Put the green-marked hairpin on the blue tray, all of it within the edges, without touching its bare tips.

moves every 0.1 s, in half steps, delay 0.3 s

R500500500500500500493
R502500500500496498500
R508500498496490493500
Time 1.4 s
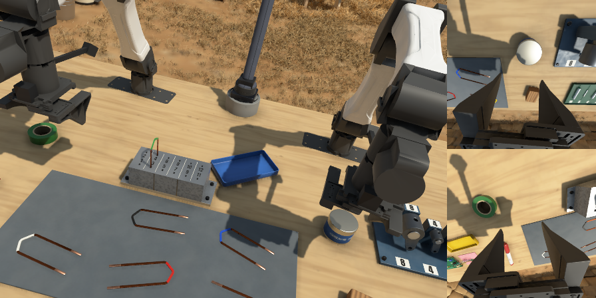C539 R433613401501600503595499470075 L575614357501600503596500471075

R514502497493482487500
R523502494491472481500
R525500492489468478500
R527498492487468478500
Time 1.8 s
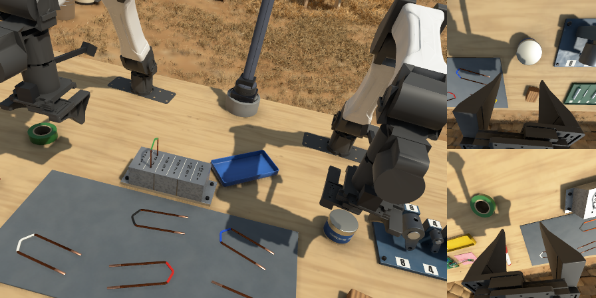C539 R435613400506600501597495477068 L575614357501600503596500470075

R529498491485468479500
R531498491485466479500
R531498491482466477500
R529498491480468478500
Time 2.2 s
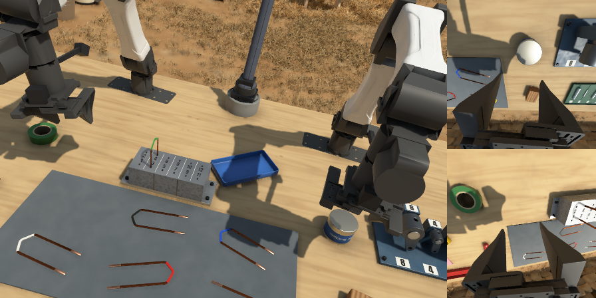C539 R440614399521598497598479499068 L575614357501600503596500471075

R529498493481468480500
R531498493479468480500
R529498491478468478500
R529496491476470479500
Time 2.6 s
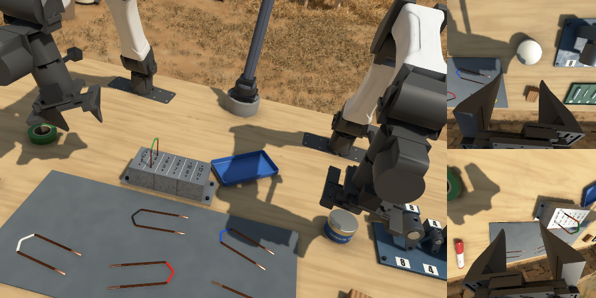C539 R444614397534594492593468520068 L575614357501600503596500471075

R529496491477470481500
R531498493477470481500
R527498494475472479500
R529498493475474479500
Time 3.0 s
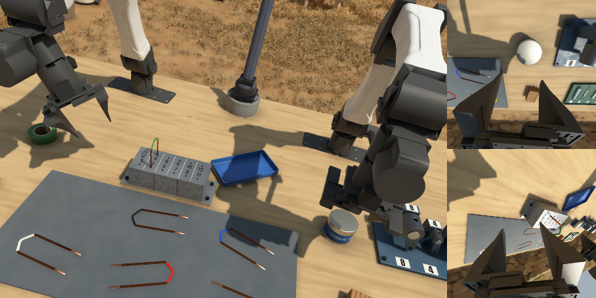C539 R451614396551585488579460546068 L575614357501600503596500470075

R533496492473474480500
R529494491470476478500
R529494491470476478500
R533496490470476478500
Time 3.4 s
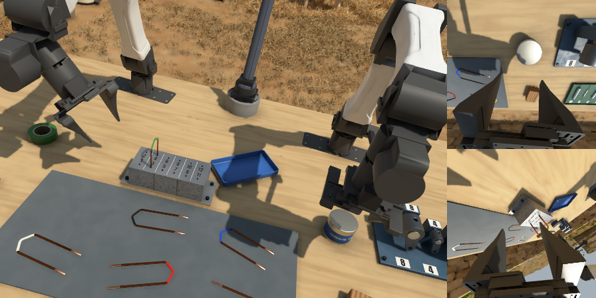C539 R456614394564575486563459566068 L575614357501600503596500471075

R531496491468478479500
R527498492468482479500
R529498491468482479500
R531496493468482479500
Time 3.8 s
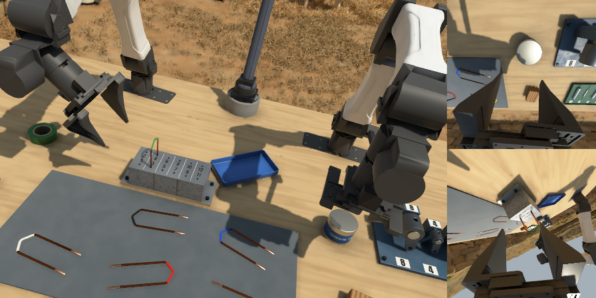C539 R462613393576563484547465581068 L575614357501600503596500470075

R529494491466484479500
R528496489466488477500
R529498491468490477500
R529498493470490478500
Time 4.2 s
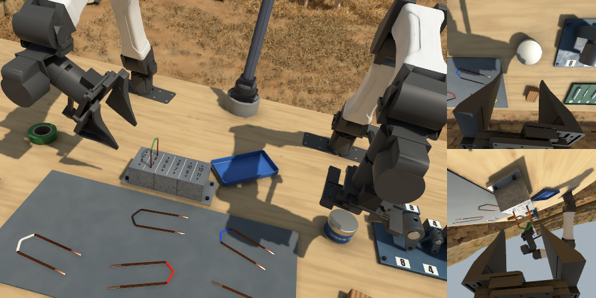C539 R468613391587546482530480593068 L575614357501600503596500470075

R525500492475492481500
R519502493480494486500
R512504497488498491500
hold
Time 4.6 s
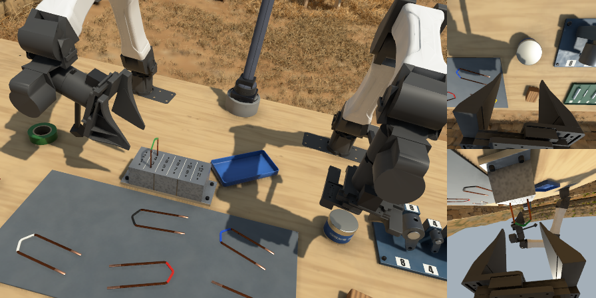C539 R473612390593531480523494597068 L575614357501600503596500471075

R504502499
hold
hold
R508502498
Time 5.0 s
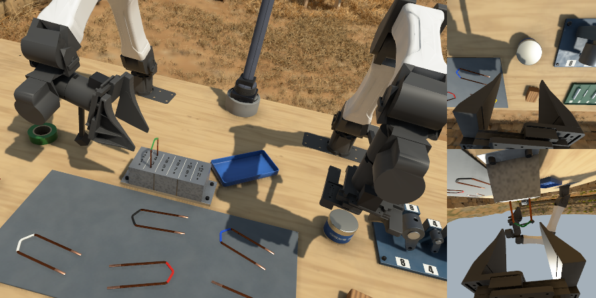C539 R475612389595524480521500598068 L575614357501600503596500471075

R516506496502498500500
R522510499504498499500
R524512498506498499500
R526514498506498499500
R526512496506498499500
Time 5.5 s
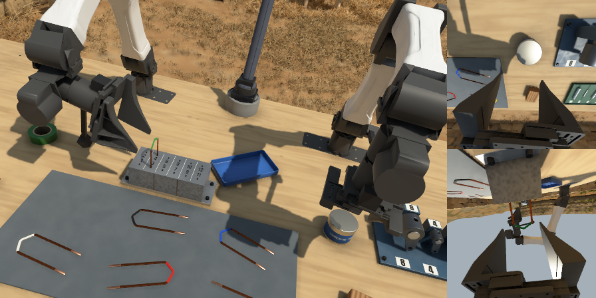C539 R476613389595525481520499598068 L575614357501600503596500470075

R520512499
R516508498504500499500
R510504500
hold
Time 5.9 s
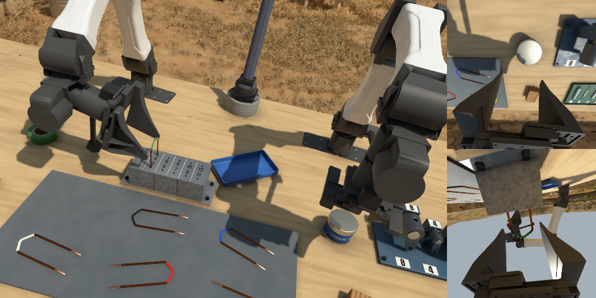C539 R482616388595525483519494598068 L575614357501600503596500471075

hold
R502498501500498498470
hold
hold
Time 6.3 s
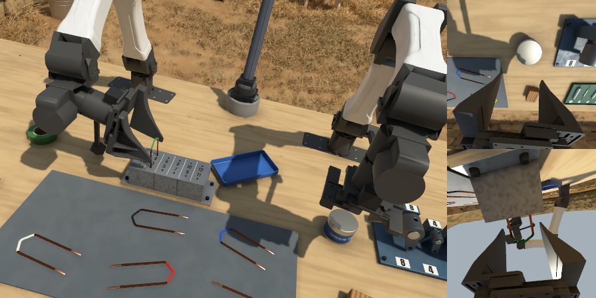C539 R483617388595525483519493598068 L575614357501600503596500471075

R501498498500500500500
R502498500
hold
hold
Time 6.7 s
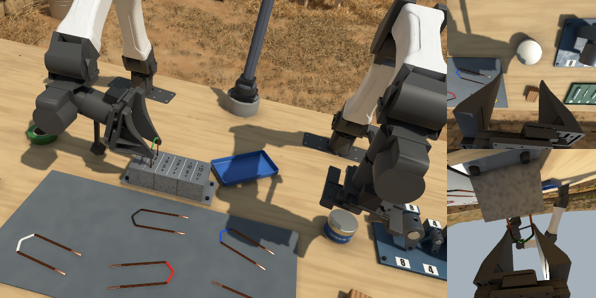C539 R483617388596524483519493598043 L575614357501600503596500471075

R502498500500500500490
hold
hold
hold
R500490502
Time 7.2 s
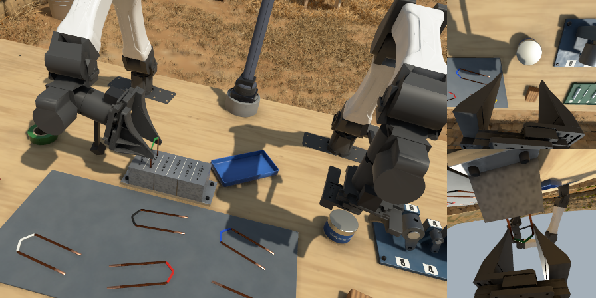C539 R483617388596524483519493598043 L575614357501600503596500471075

R500478500
R502460500500500500500
R501442498
R503432497499500502500
R504430499
R509438502496496511500
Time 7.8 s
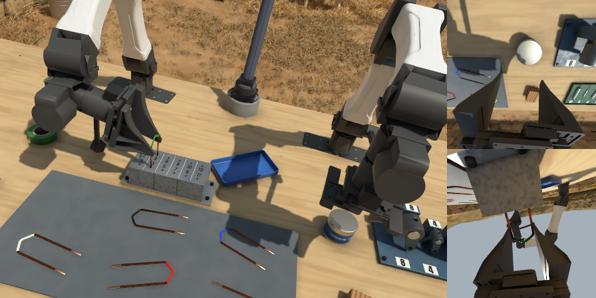C539 R482613388595524483520492598043 L575614357501600503596500471075

R518450508493488524500
R528462514490484535500
R535470516490482537500
R541474519491482539500
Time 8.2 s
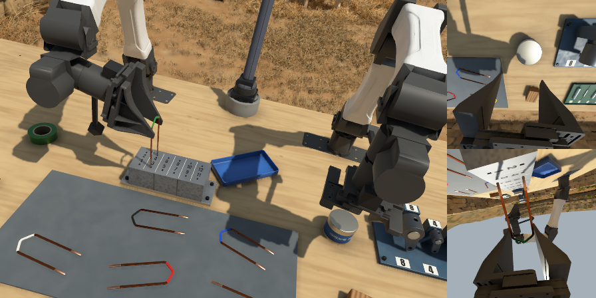C539 R483602388595527484519493598043 L575614357501600503596500471075

R548480519491482539500
R551486523490484537500
R555492524490484537500
R557498525491484539500
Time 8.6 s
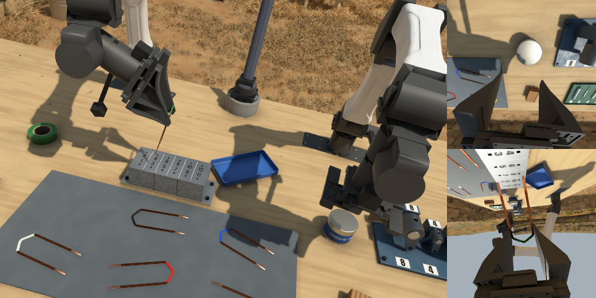C539 R491596391585552493506503600043 L575614357501600503596500471075

R563502524491482539500
R565506524490482537500
R569516523490484537500
R568526525493484539500
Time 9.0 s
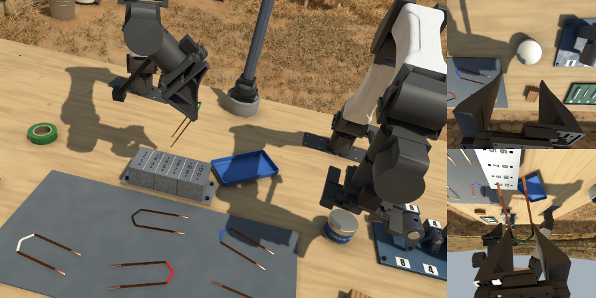C539 R502596396569572499493508599043 L575614357501600503596500470075

R568530525493484539500
R565534524493482539500
R563538522493482539500
R558546521493484539500
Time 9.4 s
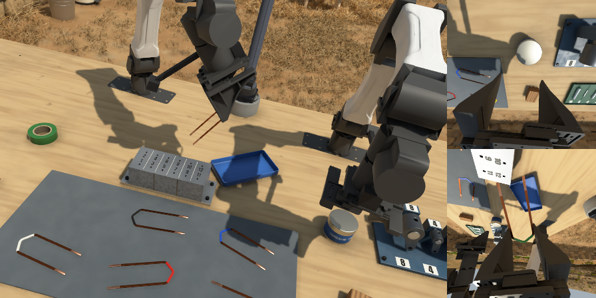C539 R514599400552586501480511597043 L575614357501600503596500471075

R554554520493484539500
R550560519493484539500
R547566516493482539500
R539570516493484539500
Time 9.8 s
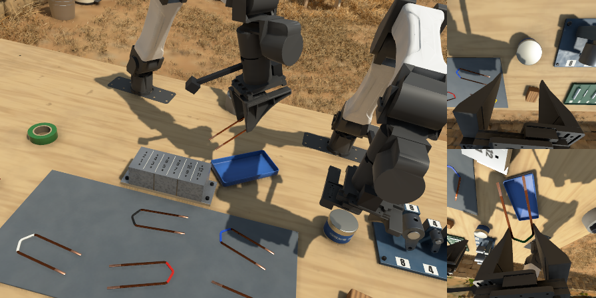C539 R528608404525597500464509593043 L575614357501600503596500471075

R530572513492484537500
R521564509493486530500
R512548505495490524500
R507528503497496515500
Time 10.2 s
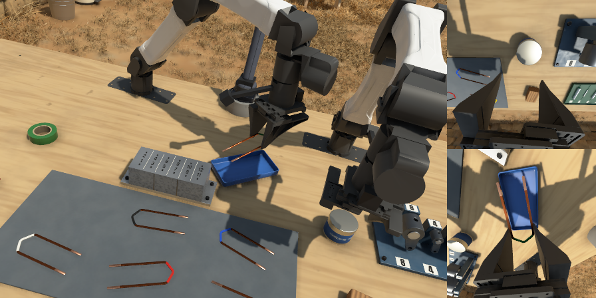C539 R536619407503600497454504589043 L575614357501600503596500471075

R502514501499498506500
hold
hold
R496504501
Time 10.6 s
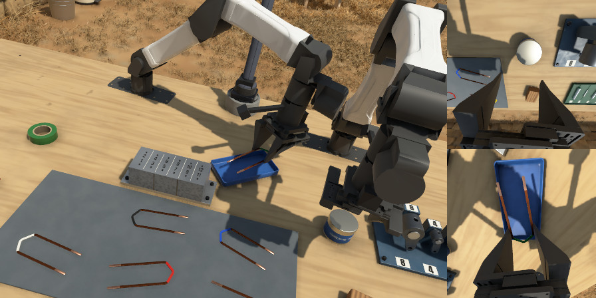C539 R539629408487599493447499585043 L575614357501600503596500471075

R489510498500504502500
R485516497500508500500
R484520494500510500500
R486518491500510498500
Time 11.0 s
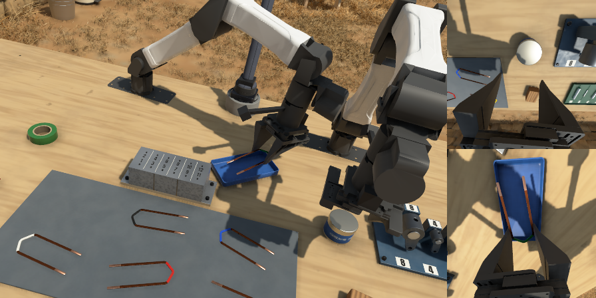C539 R538630408486599493448498585043 L575614357501600503596500470075

R492512492
R493510496
R498504499500502498500
R500500500
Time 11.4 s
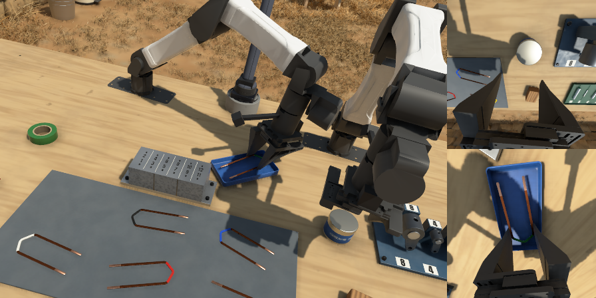C539 R536634407486599495453498588043 L575614357501600503596500470075

hold
hold
R502496500499502496511
hold
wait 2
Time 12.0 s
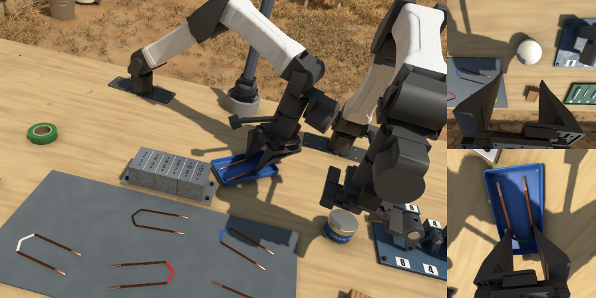C539 R535635407486599495453498588043 L575614357501600503596500471075

R500490498
R500476498497500497500
R501456498496500493500
R501434496493502489500
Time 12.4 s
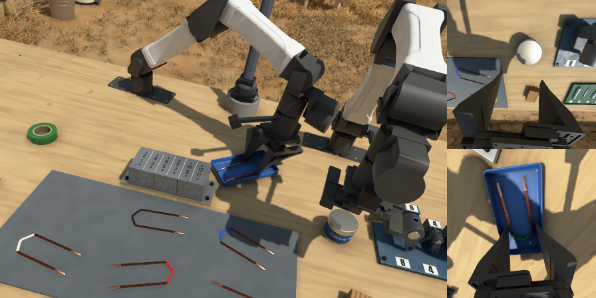C539 R535635407486599494453498588054 L575614357501600503596500471075

R504422499493500487500
R504420499493500489500
R504430501494498491500
R500446498494500493500
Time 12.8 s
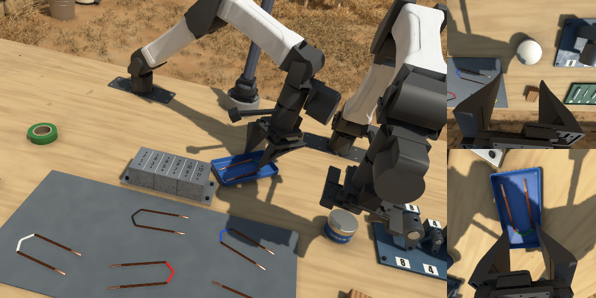C539 R535629407489599492453501588054 L575614357501600503596500471075

R500464500
hold
hold
hold
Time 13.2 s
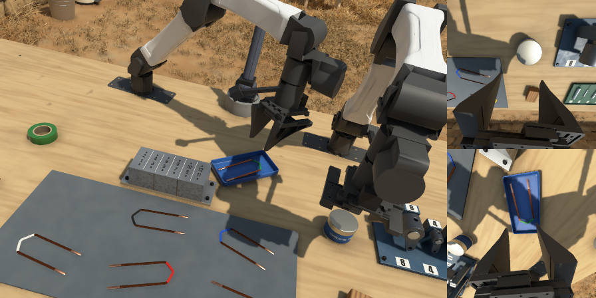C539 R535617406495599488454508588054 L575614357501600503596500470075

hold
hold
hold
hold
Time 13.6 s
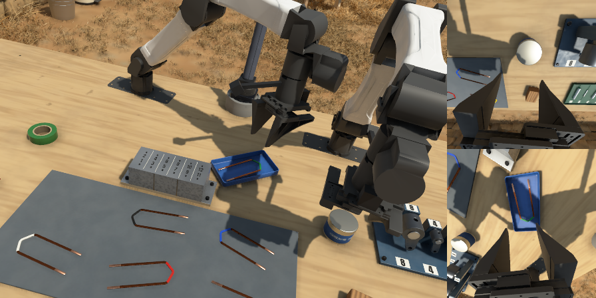C539 R536615406495599488454509588054 L575614357501600503596500471075

hold
hold
hold
hold
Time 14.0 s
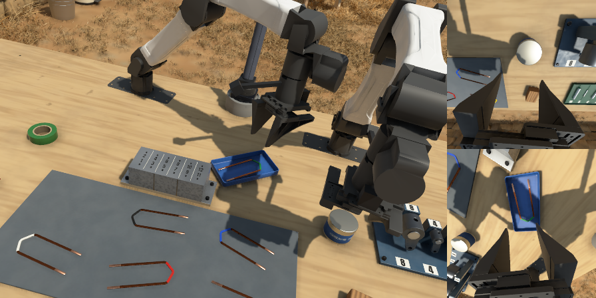C539 R536615406496599488454509588054 L575614357501600503596500471075

hold
hold
hold
hold
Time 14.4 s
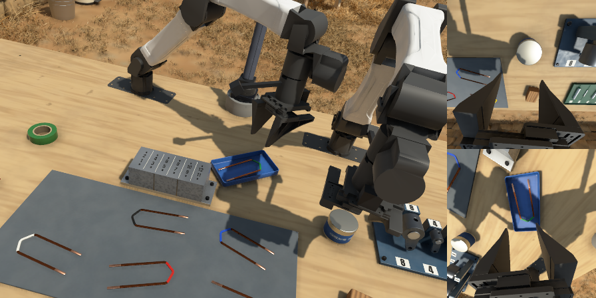C539 R536615406496599488454509588054 L575614357501600503596500471075

done
